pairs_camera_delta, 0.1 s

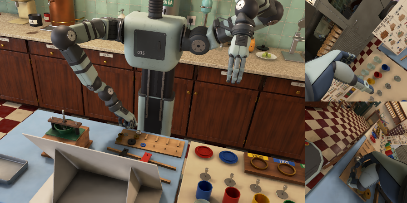R -118 125 1253, -6 86 51, 97 18 -19, 9, tips 15 24 90, 15 53 92, 6 38 52, -8 36 47. L 243 -88 832, -6 86 51, 25 -48 84, 81, tips 13 10 103, 18 -89 104, 3 -89 105, -11 -90 102. Base. Camera 776, 6 -86 -51

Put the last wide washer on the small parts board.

R: position x=-1 y=+11 z=+6 grip=-9 thumb thumb_x=+0 thumb_y=+4 thumb_z=-2 index index_x=+1 index_y=-5 index_z=-2 middle middle_x=+0 middle_y=+0 middle_z=+1 ring ring_x=+0 ring_y=+0 ring_z=+0 | L: position x=+0 y=+0 z=+0 rotation rx=+0.0 ry=+0.0 rz=-0.1 | base forward=+0 left=+0 turn_left=+0.0
